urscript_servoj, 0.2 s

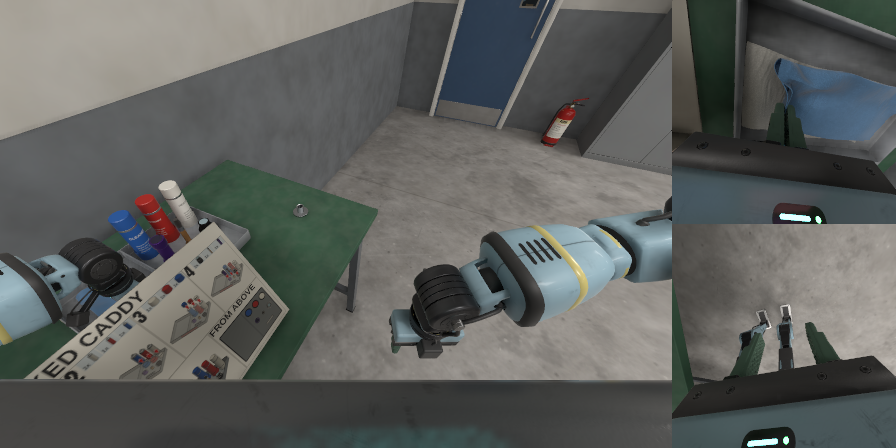R joints 95 39 -119 131 -113 69 97, 274 -153 103, 1 1 -100, 1 -100 -1, 58. L joints 44 70 -58 97 64 -73 1, 383 483 47, 4 11 -99, 43 90 12, 3. Torso joints 516. Base. Head 0 46. Camera 94 0 642, 70 0 -72, 0 -100 0
servoj([1.6638, 0.6733, -2.0706, 2.2947, -1.9758, 1.2047, 1.6973]) # right
rq_move(120) # right
servoj([0.7624, 1.2188, -1.0095, 1.6859, 1.1126, -1.2814, 0.0181]) # left
rq_move(249) # left
set_torso([0.516])
set_base([0.000, 0.000, 0.0000])
set_head([0.0017, 0.7987])

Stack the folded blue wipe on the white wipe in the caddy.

servoj([0.7483, 1.2136, -1.0130, 1.6885, 1.1086, -1.2654, 0.0276]) # left
rq_move(254) # left
set_base([0.000, 0.000, -0.0003])
set_head([-0.0001, 0.7986])
